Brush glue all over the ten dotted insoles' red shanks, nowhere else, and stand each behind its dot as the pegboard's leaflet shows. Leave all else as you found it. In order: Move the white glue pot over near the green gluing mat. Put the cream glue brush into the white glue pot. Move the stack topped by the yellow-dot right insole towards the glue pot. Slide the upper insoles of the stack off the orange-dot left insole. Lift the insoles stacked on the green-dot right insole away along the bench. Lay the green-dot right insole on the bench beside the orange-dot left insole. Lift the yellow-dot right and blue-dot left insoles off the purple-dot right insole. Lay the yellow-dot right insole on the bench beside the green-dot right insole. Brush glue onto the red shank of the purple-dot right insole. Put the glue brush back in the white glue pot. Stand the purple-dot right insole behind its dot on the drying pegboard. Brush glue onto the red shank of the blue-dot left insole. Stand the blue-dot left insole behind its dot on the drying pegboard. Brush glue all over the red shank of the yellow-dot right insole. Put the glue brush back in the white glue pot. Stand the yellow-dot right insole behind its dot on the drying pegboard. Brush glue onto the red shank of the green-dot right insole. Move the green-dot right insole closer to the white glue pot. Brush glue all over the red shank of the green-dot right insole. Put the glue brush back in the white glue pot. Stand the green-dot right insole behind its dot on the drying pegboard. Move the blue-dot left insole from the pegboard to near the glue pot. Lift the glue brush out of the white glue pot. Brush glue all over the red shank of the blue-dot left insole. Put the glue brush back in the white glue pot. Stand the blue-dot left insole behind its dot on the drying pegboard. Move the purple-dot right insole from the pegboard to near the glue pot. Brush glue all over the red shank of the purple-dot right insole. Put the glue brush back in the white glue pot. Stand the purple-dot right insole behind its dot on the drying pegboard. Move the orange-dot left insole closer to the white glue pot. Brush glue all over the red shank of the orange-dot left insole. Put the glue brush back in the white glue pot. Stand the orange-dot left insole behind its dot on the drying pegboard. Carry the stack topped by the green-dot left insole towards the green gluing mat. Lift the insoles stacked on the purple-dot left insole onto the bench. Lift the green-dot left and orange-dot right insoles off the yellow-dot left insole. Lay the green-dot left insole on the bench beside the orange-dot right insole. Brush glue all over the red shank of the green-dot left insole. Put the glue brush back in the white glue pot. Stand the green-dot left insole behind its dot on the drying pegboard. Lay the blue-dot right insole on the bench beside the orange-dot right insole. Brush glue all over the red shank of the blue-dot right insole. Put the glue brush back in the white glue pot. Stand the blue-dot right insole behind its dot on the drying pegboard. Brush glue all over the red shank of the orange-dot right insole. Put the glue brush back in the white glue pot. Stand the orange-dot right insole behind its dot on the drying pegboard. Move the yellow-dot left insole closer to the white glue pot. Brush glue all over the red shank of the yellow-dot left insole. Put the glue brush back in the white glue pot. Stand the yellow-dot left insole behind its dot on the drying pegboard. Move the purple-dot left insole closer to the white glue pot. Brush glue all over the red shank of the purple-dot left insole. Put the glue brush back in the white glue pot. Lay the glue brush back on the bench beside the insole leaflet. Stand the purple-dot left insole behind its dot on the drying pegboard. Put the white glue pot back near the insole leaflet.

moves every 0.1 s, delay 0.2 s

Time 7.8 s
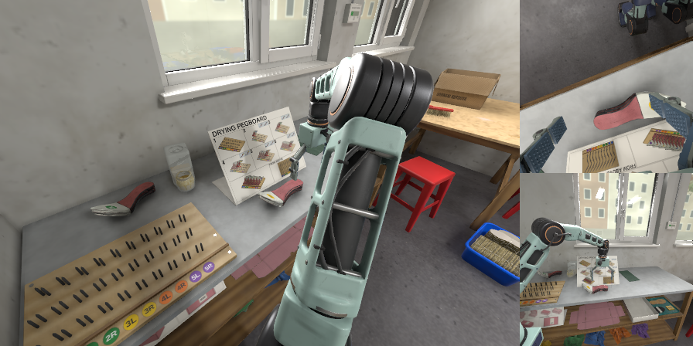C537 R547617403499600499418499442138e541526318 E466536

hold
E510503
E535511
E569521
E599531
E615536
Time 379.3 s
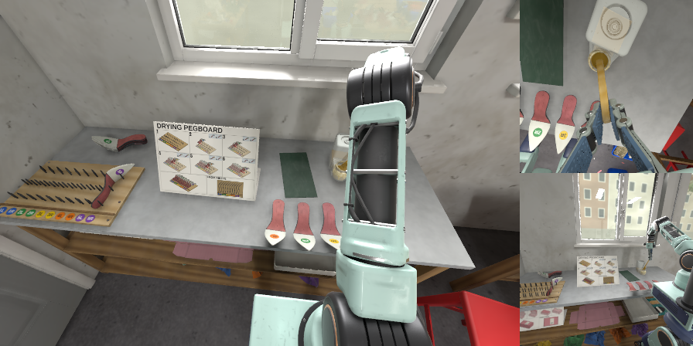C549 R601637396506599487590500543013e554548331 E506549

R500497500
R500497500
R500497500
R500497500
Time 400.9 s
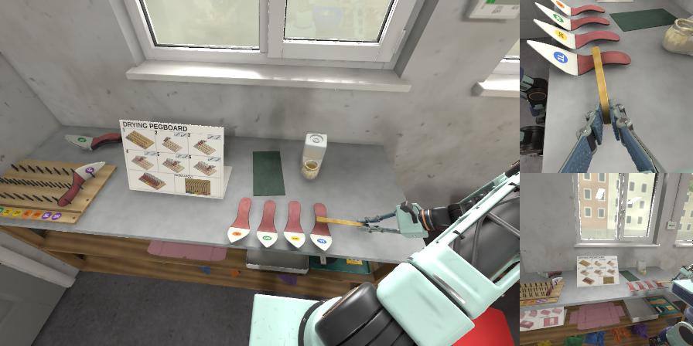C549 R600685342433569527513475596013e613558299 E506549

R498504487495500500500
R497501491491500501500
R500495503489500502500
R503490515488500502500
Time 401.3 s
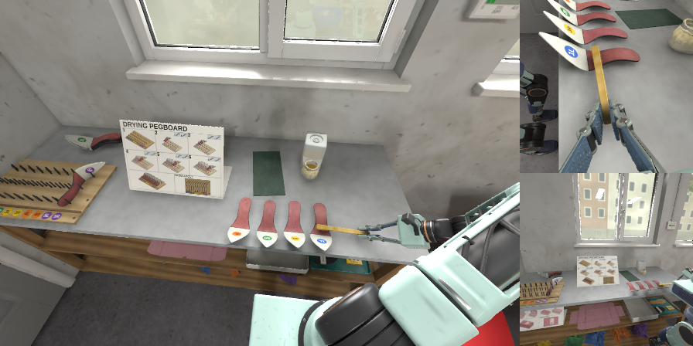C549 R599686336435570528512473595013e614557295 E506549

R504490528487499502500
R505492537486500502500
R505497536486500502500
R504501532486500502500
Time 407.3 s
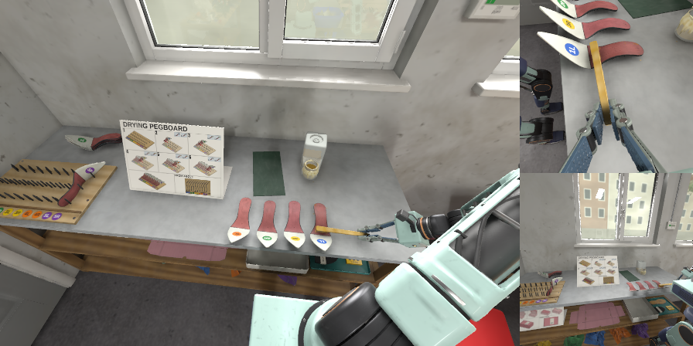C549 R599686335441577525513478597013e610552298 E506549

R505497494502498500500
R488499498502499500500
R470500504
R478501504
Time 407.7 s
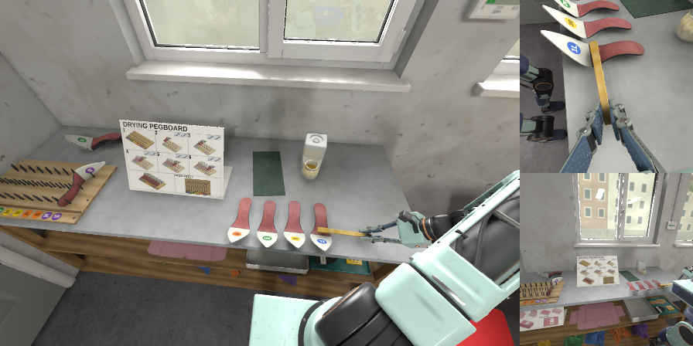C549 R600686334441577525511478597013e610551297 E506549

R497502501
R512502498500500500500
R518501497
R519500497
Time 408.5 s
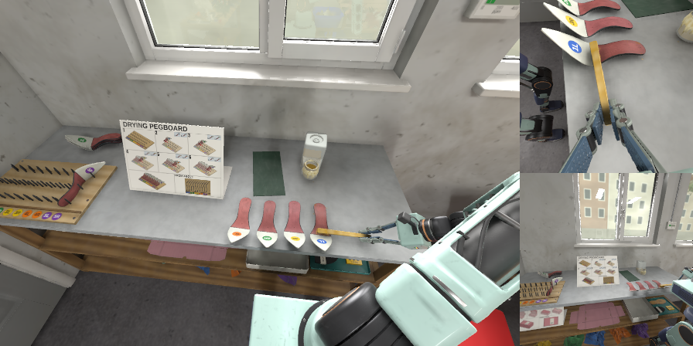C549 R601686333442577525511477597013e610552297 E506549

R481497503
R465498506
R461500506
R477501503500500500500
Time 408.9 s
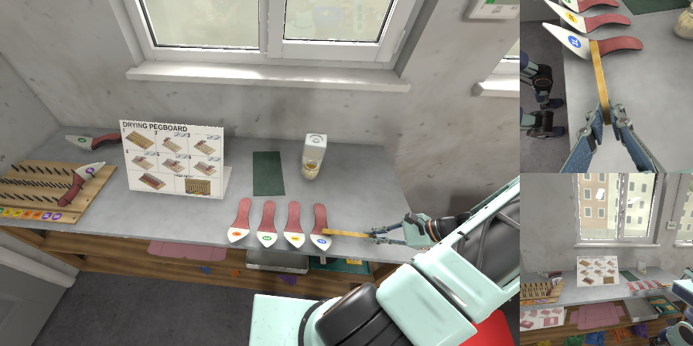C549 R602685333442577525511477597013e610551296 E506549

R498502500500500500500
R512502498500500500500
R518501497
R520500497
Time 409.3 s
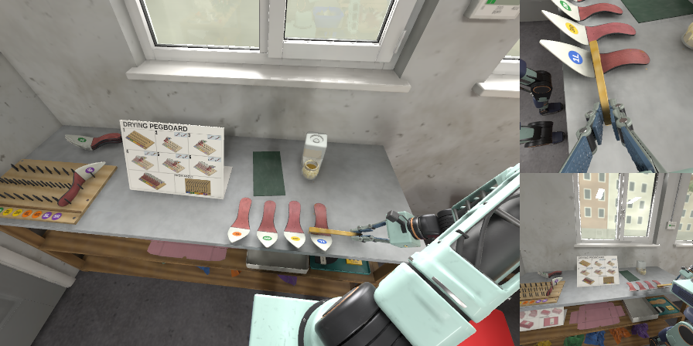C549 R593686334443578525511477597013e608549297 E506549

R520500497
R523500497500500499500
R522500497
R503498499
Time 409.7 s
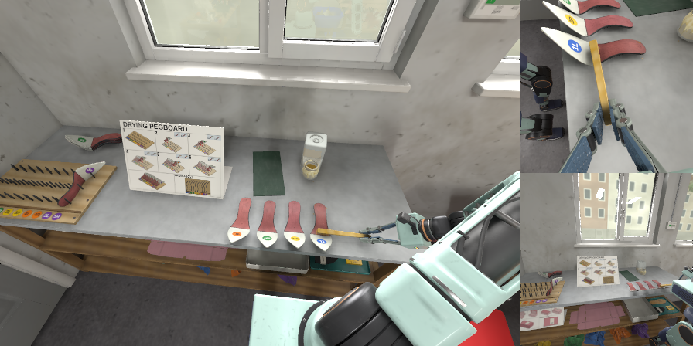C549 R601686333443578525511477597013e610551297 E506549

R481497503
R465498506
R461500506
R477501503500500500500
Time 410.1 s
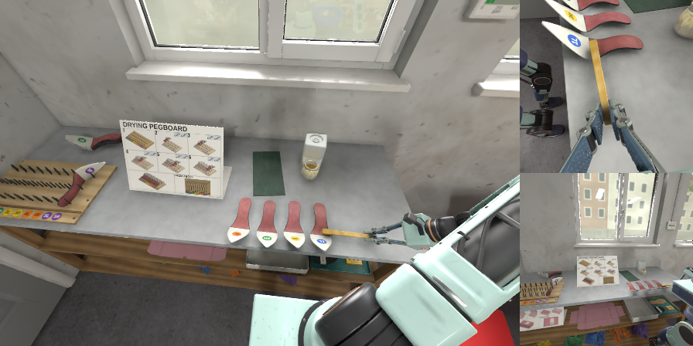C549 R602685333443578525511476597013e610551296 E506549

R498502500
R512501498500500500500
R519501497
R520500497
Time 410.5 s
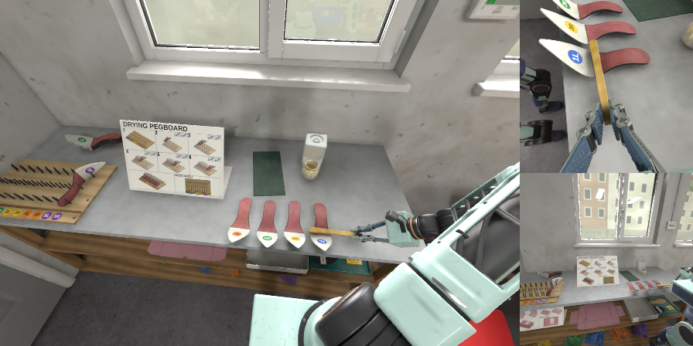C549 R593686334444579525511476597013e608548297 E506549

R520500497
R522500497500501499500
R522500497
R504498499
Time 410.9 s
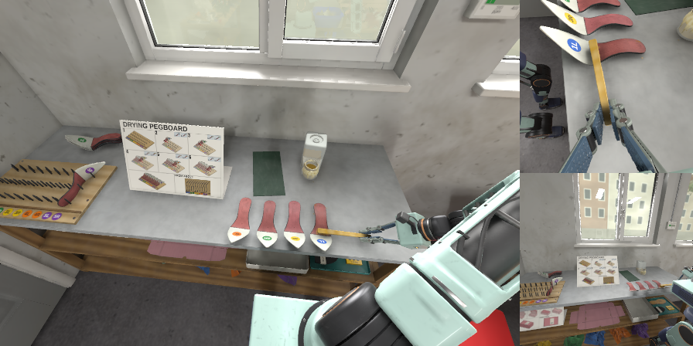C549 R601686333444579525510476597013e610550296 E506549

R482497503
R464498506
R461500506
R477501503
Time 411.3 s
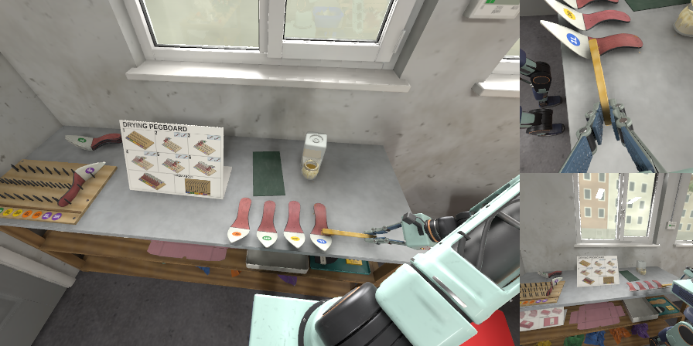C549 R603685333445579526511476596013e609550296 E506549

R497502500
R511502498500500500500
R518501497
R520500497
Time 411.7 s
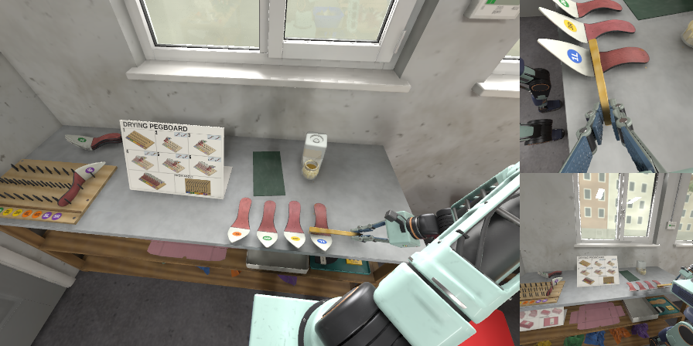C549 R593686334445580526511476597013e607547297 E506549

R520500497
R523500497500500499500
R522500497
R503498499
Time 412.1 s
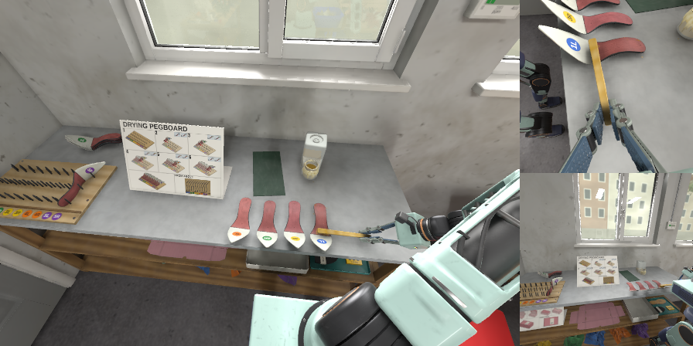C549 R601686333446580526511476597013e609549296 E506549

R481497503
R465497506
R461500506
R478502503
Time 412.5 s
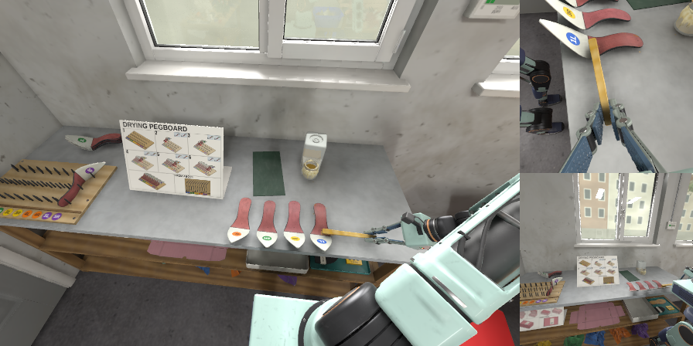C549 R604686333446580526511476597013e609549296 E506549

R498502500500500500500
R512501498
R518501497
R520500497
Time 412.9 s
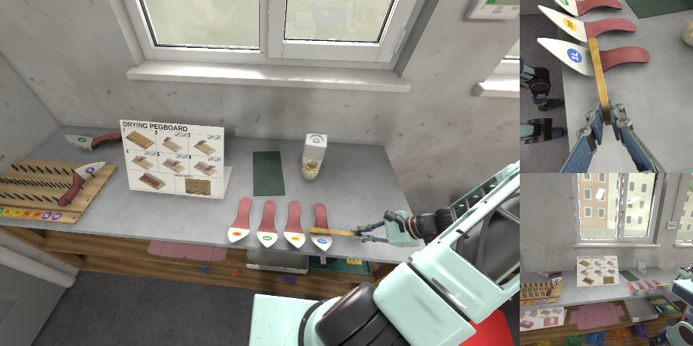C549 R593686334447581526511476597013e607546297 E506549

R520500497499500499500
R523500497
R522500497500500499500
R504498499
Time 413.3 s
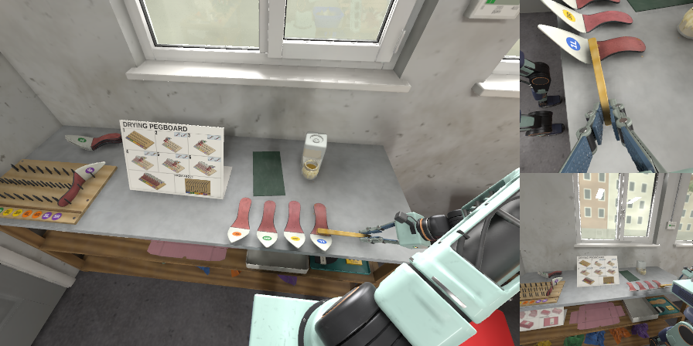C549 R601686333447581525511477597013e608548296 E506549

R481497503
R464498506
R461500506
R477502503500500500500
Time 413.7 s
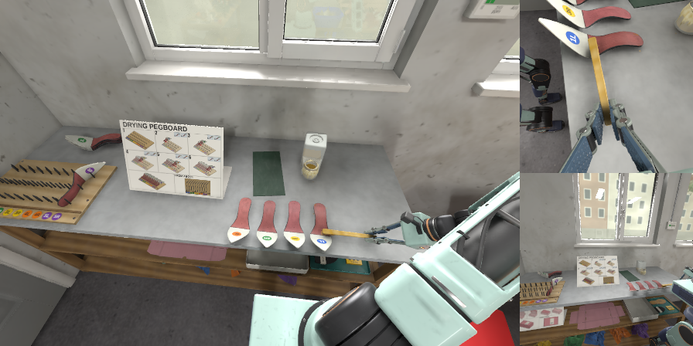C549 R602685333448581526511476597013e608548296 E506549

R498502500
R512501498500500500500
R518500497
R519500497
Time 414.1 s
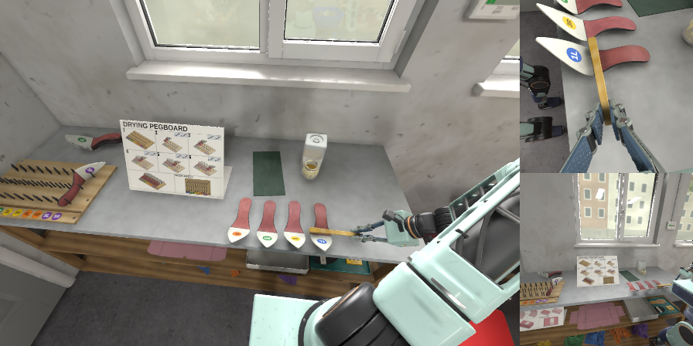C549 R593686334448582525510477597013e606546297 E506549

R519500497
R521500497500501499500
R521500497
R513500498
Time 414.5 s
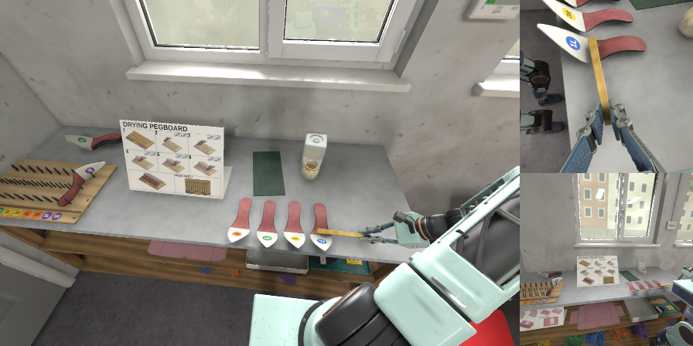C549 R601686333448582525510477597013e608547296 E506549

hold
hold
hold
hold
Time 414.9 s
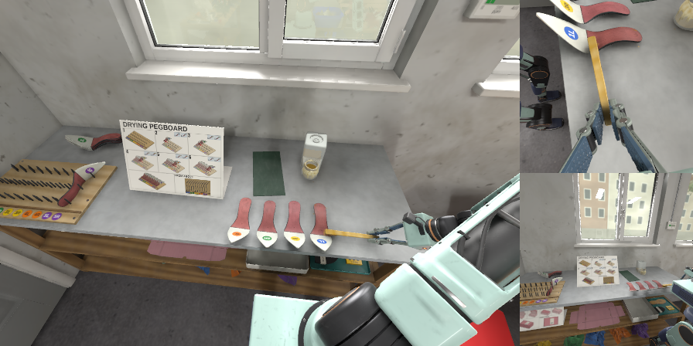C549 R607686333449582526511477597013e609549296 E506549

R490499502
R478497503
R466498505
R463500505
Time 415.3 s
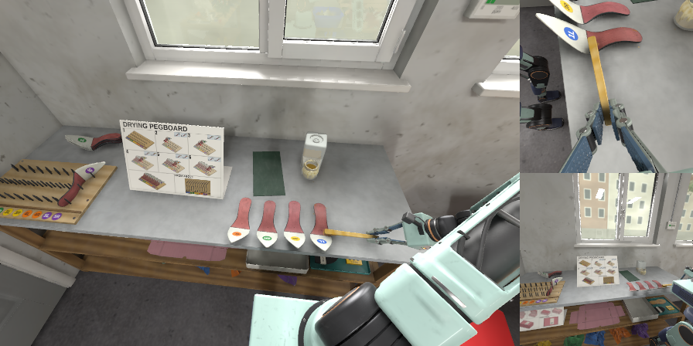C549 R605686333449582526511476597013e608548296 E506549

R478502503
R498502500
R512501499
R519501497500500500500
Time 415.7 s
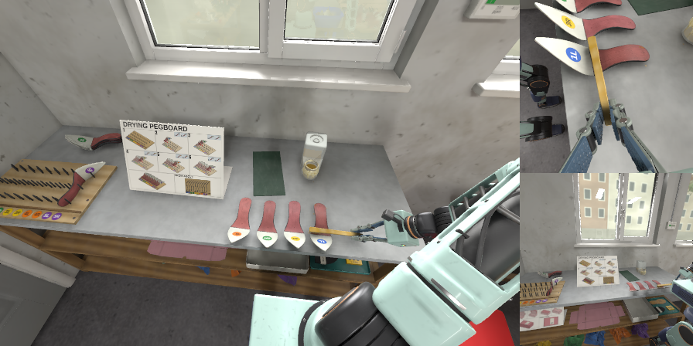C549 R592685334450583526511477597013e605544297 E506549

R520500496
R520500497500500499500
R523500497
R522500497
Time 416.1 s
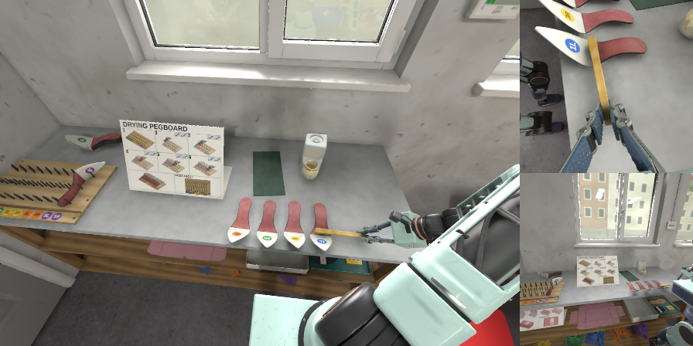C549 R599686333449582526511477597013e607546296 E506549

R503498499
R481497503
R465498506
R461500506
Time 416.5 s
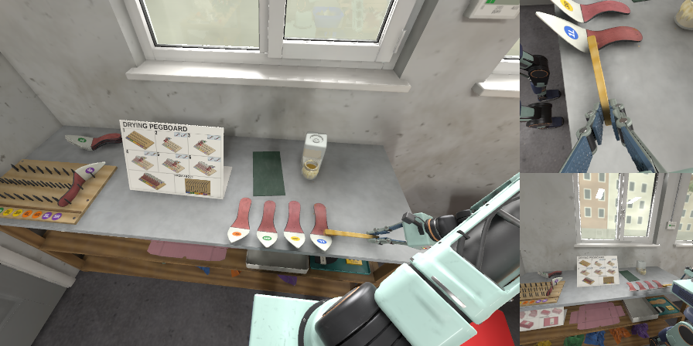C549 R605686333450582526511476597013e608548296 E506549

R477501503500500500500
R497502500
R512502498500500500500
R519501497
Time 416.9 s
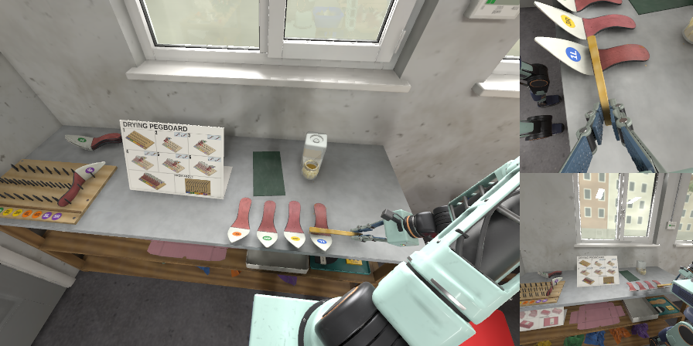C549 R592685334451583526511477597013e605544297 E506549

R520500497
R520500497500501499500
R522500497
R522500497500500499500
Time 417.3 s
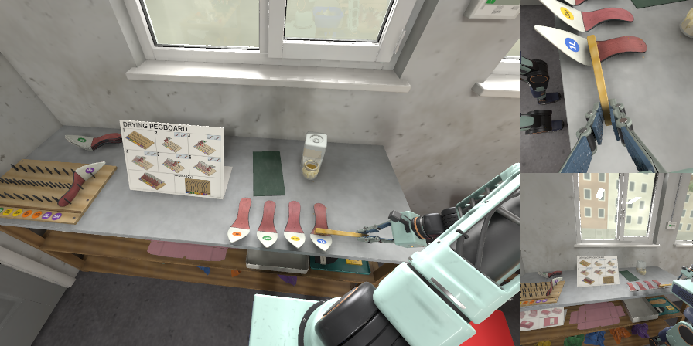C549 R599686334451583526511477597013e606546296 E506549

R504498499
R481497503
R465498506
R461500506
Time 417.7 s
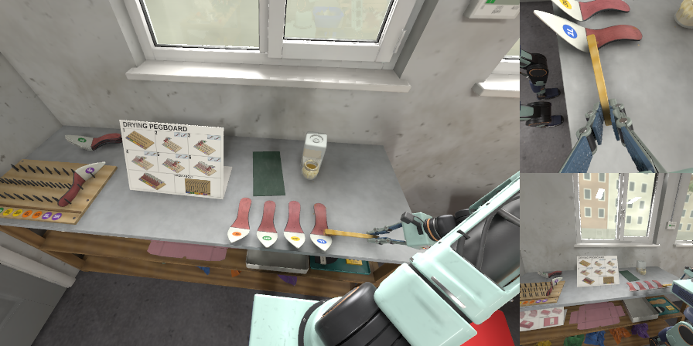C549 R606686333452584526511476597013e608547296 E506549

R476502503
R497502500500500500500e498501504
R512501498500500500500
R518500498
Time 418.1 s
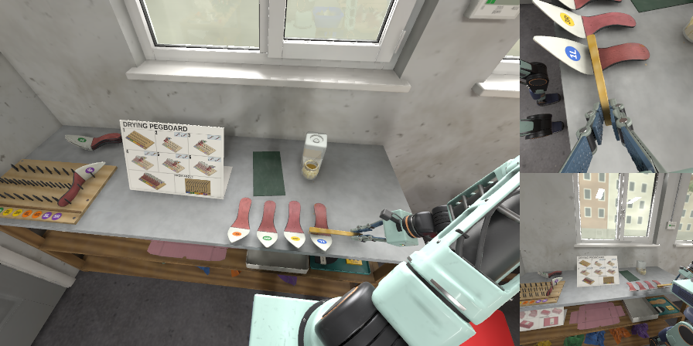C549 R592685334453584526511477597013e604543297 E506549

R521500497
R520500497
R522500496500500499500
R522500497
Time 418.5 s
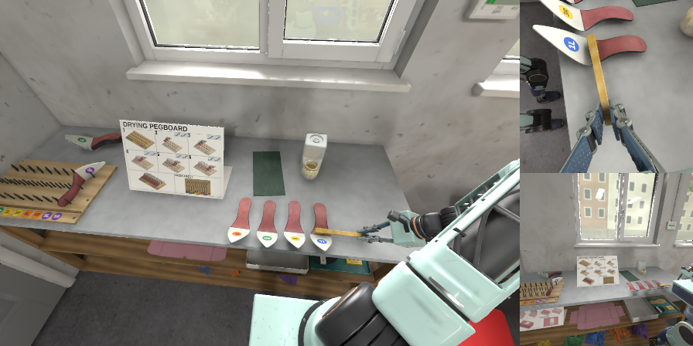C549 R599685334452584526511476597013e605545297 E506549

R504498500
R482497503
R465498505
R461500506
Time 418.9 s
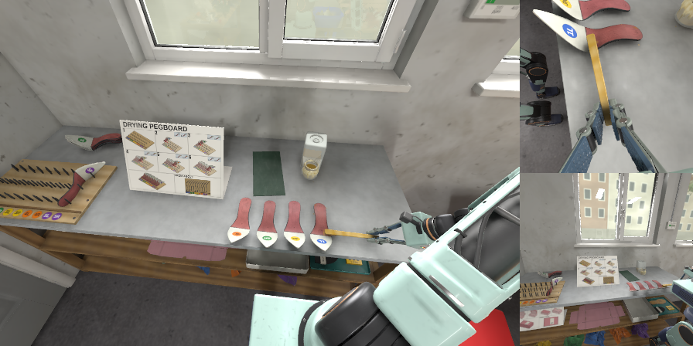C549 R605685333453584526511476597013e606546296 E506549

R477502503
R497502500500500500500
R512501498
R518501497
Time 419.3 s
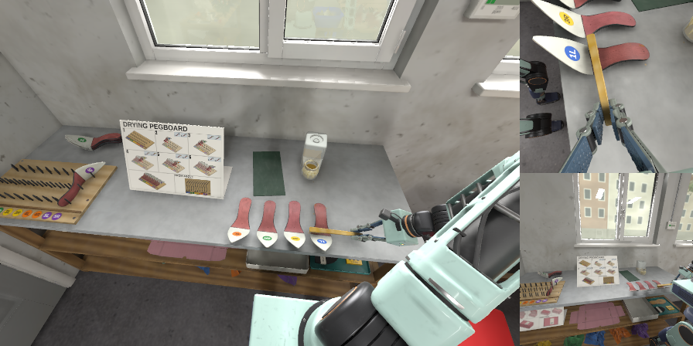C549 R592685334454585526510477597013e603542297 E506549

R520501497
R521500498500501499500
R522500497
R521500496499500499500
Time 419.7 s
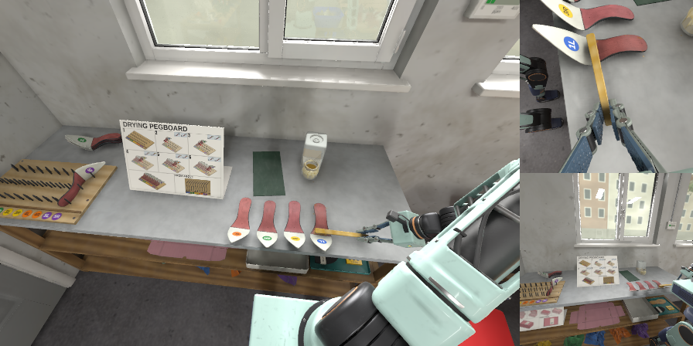C549 R597686334454585526511476597013e605544297 E506549

R504498499
R482497503500500499500
R465498506
R460500506
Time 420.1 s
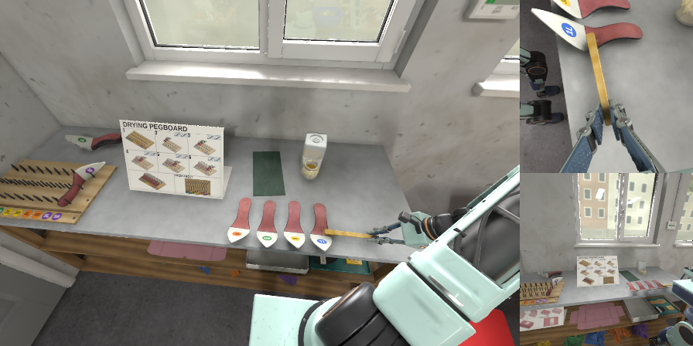C549 R605685333454585525511477597013e606545297 E506549

R477501503
R497502500
R512502499
R519501497500500500500
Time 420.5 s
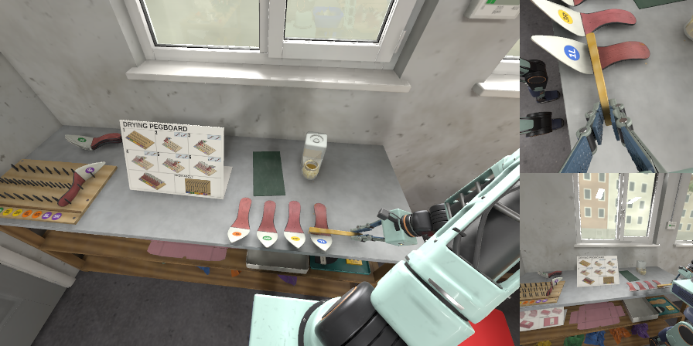C549 R592685334456586526511477597013e602541297 E506549

R520500497500500499500
R519500497
R523500497
R523500497500501499500
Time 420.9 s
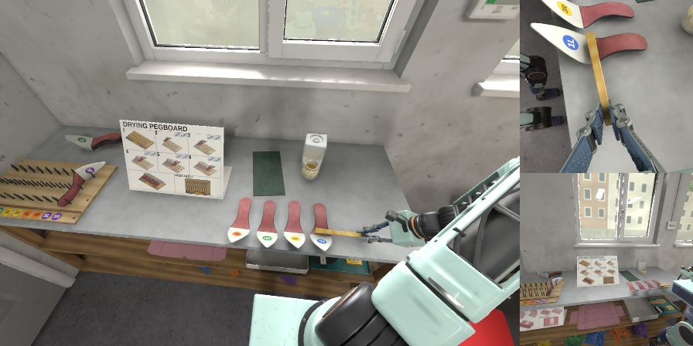C549 R599686334455586526511477597013e604543297 E506549

R503498499
R480496502
R465497506
R461500506
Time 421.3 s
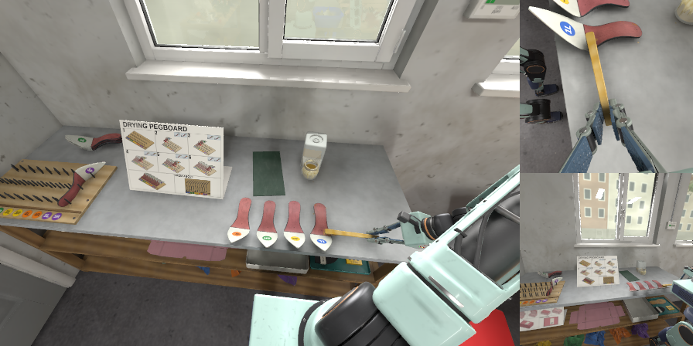C549 R605685333456586526511476597013e605544296 E506549

R476502503
R498502500
R512502499
R519501498500500500500
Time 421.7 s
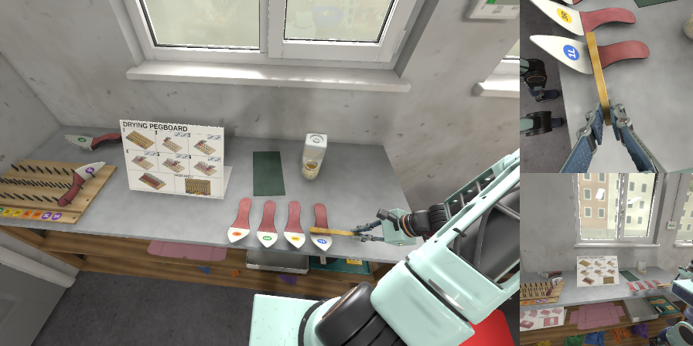C549 R592685334457587526511477597013e602541297 E506549

R520500497
R519500496500500499500
R521500497
R521500497500500499500
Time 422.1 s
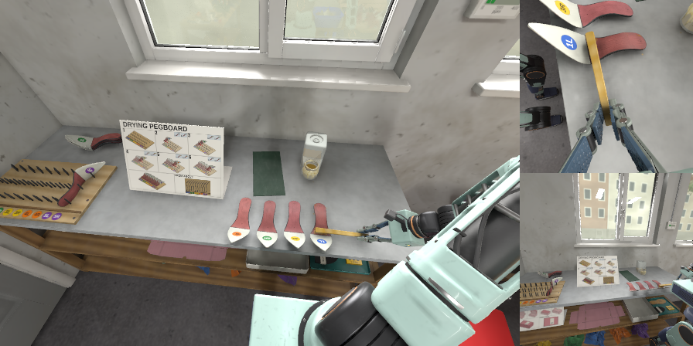C549 R598685334457586526511476597013e604542297 E506549

R513500498
hold
R500500500
hold
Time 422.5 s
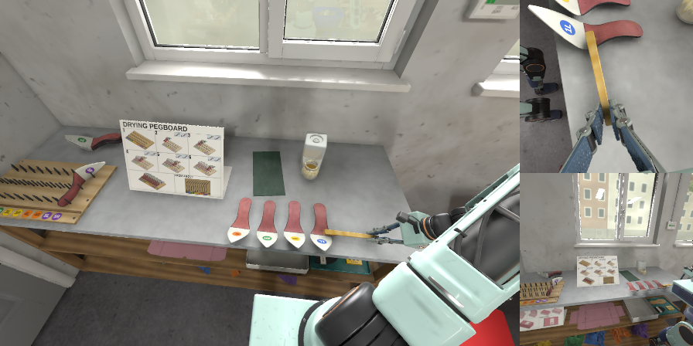C549 R606685333458587526511476597013e605544296 E506549

R500499500
R500493501499500501500
R499486504499500502500
R497487512497499507500
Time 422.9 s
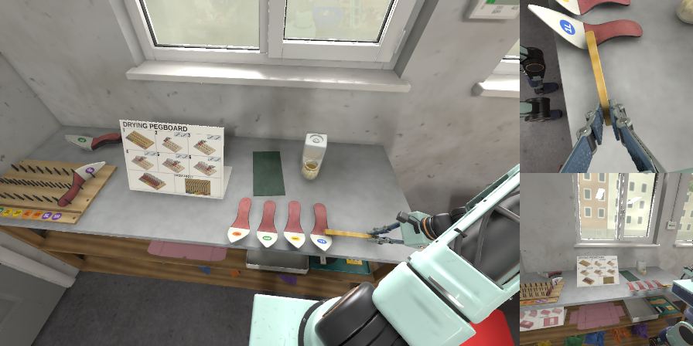C549 R606685333458587526511476597013e605544296 E506549

R495491519495498513500
R494495524493498516500
R494497523493498516500
R494498523494499515500
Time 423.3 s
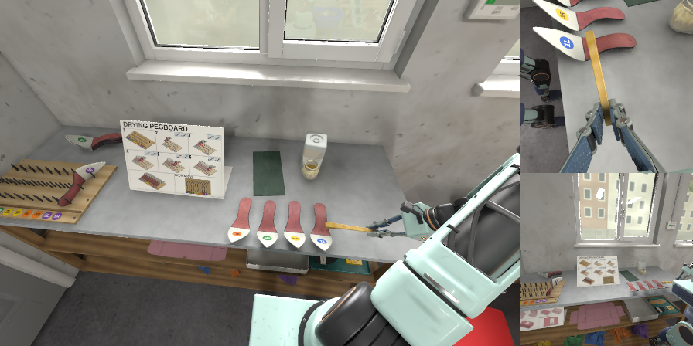C549 R605680338448583521512482598013e603545300 E506549

R494498523495499515500
R494498519495499513500
R496499514496499509500
R498500507499500505500
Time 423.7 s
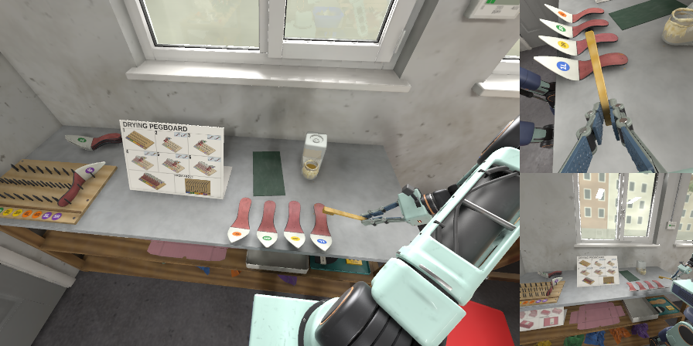C549 R602679348430570511512495599013e606560309 E506549

R499500502
hold
hold
R497494506500499497500
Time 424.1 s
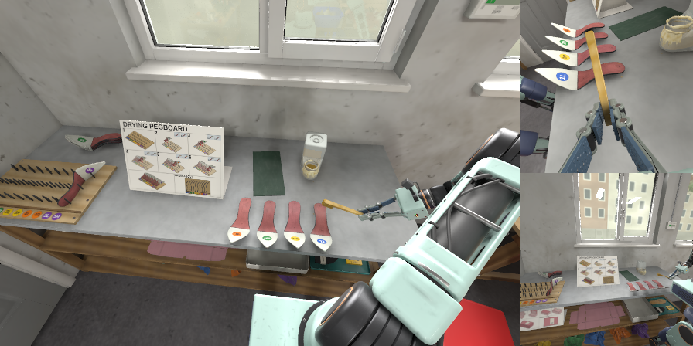C549 R601678352424564508511500599013e608567311 E506549

R494486514500499493500
R488477523500499487500
R485470530500498484500
R483466533499497482500
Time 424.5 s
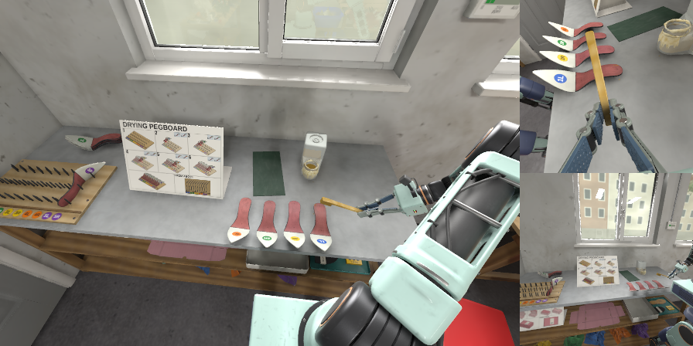C549 R600676355427568508510499599013e605562312 E506549

R483466533499497482500
R483465534499498482500
R483466534499498482500
R483466534499497482500
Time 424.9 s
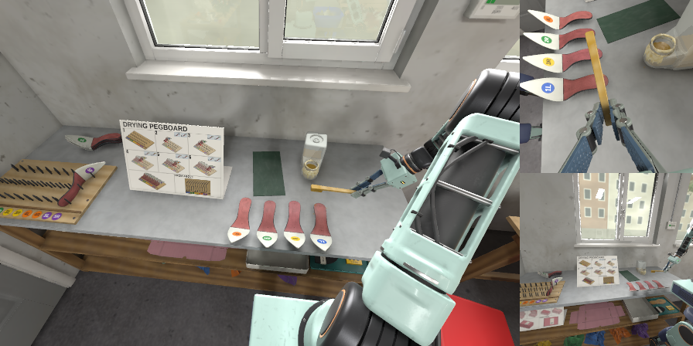C549 R592662368447585506506497600013e586543315 E506549

R483466534499497482500
R483465534499497482500
R483465534499497482500
R483465534498497482500
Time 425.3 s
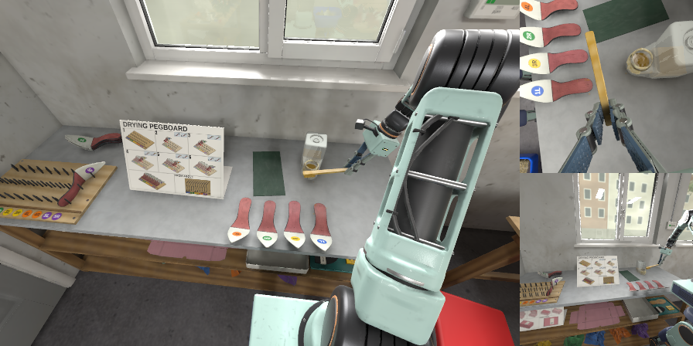C549 R585647383472596503502497600013e566533316 E506549

R484467532498497483500
R487475525499498487500
R492483517499499491500
R497492508
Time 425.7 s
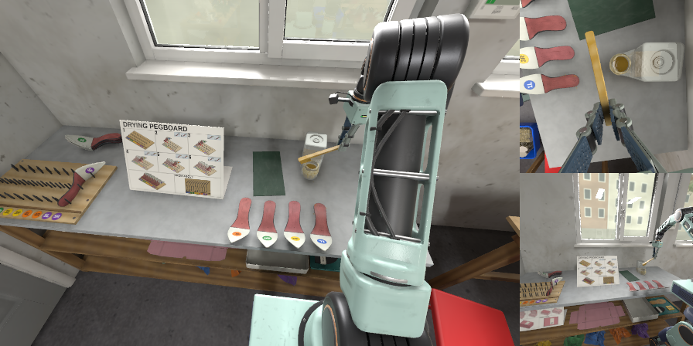C549 R577631397499600500496500600013e549532319 E506549

R499499502500499499500
hold
hold
R499500503500500495500
